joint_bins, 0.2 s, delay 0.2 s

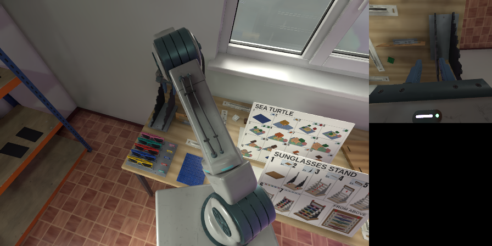R joints -23 51 -17 78 16 54 25, 660 136 229, 0 -1 -100, 38 93 -1, 37. Torso joints 595. Base. Head -7 54. Camera -5 141 874, 58 -7 -81, -12 -99 0

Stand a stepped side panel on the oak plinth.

128 147 129 96 130 141 141 86 128 128 128 128 128 128
